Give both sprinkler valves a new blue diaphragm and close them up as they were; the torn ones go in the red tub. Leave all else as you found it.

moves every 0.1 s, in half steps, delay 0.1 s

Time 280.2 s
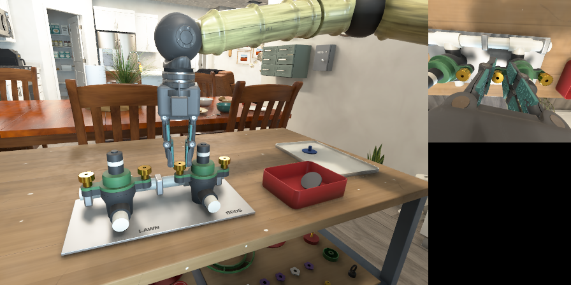C518 R483546370500600500599500516024e591465416

R489500494500396500500e490532502
R492500491500396500500
R493500489498398499500
R494500488498396499500
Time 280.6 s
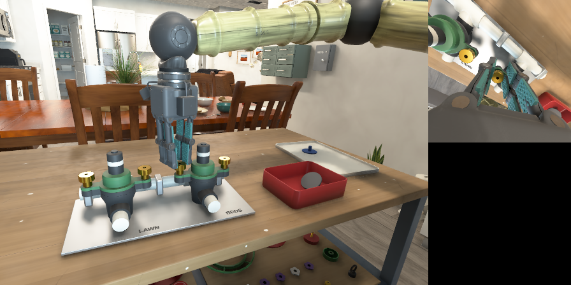C518 R481546369500600501565499576024e589470416

R494500488499396502504
R499500486499394502500e501524506
R501500486499392502500e501524506
R503500487497392500500e499524504
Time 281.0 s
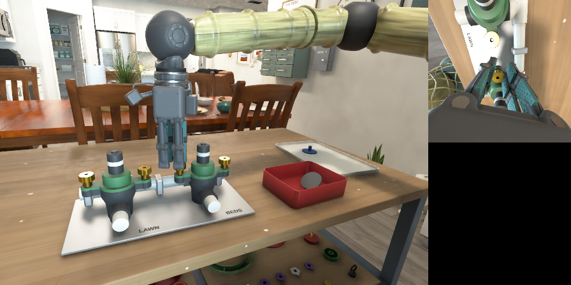C518 R480546366500600501493499600023e588474417

R506500487498392499500e503518505
R509500489498392499500e503518505
R510500490498392499500e503518505
R512500492498394499500e505520507
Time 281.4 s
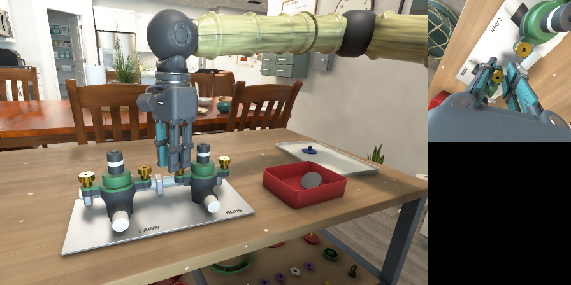C518 R481546364500600501423499563023e588478417

R512500494498394499500
R513500497498396499500
R513500500498396499500
R513500500498400499510
